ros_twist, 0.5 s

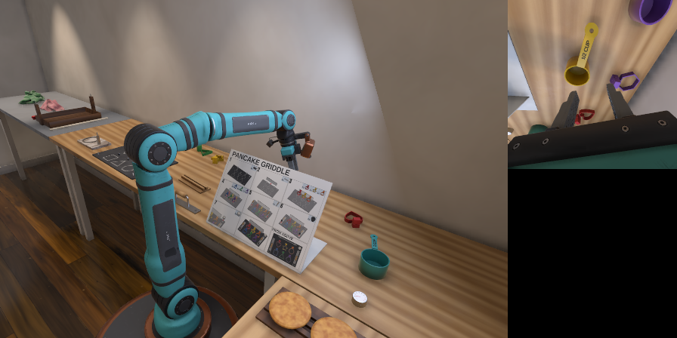R 601 -179 143, 10 -28 -96, 94 33 1, 48. Base. Camera -435 -693 695, 74 52 -43, 58 -81 3

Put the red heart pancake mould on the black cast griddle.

twist: {linear: {x: -0.007, y: -0.154, z: -0.017}, angular: {x: -0.01, y: 0.00, z: -0.72}}
gripper: {position: 0.048}
cmd_vel: {linear: {x: 0.000, y: 0.000}, angular: {z: 0.000}}
